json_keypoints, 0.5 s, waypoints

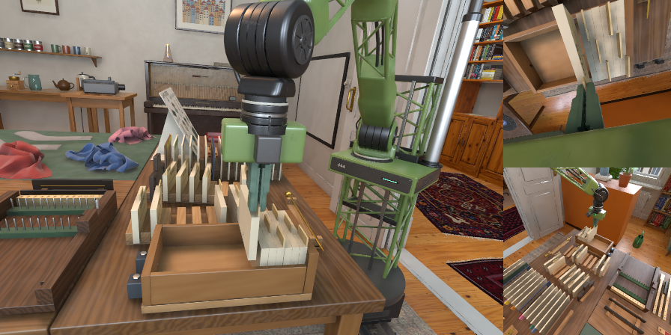R 971 225 149, 0 0 -100, -85 53 0, 2. Base. Camera 1241 492 346, -65 -69 -31, -74 67 7
{"arm": {"points": [971.2, 224.6, 268.8, 980.0, 218.7, 148.8, 961.5, 230.4, 148.9]}, "base": [0.0, 0.0, 0.000]}

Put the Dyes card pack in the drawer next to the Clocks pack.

{"arm": {"points": [965.5, 227.3, 216.5, 974.1, 222.1, 96.5, 957.0, 232.5, 96.5]}, "base": [0.2, 0.3, 0.000]}
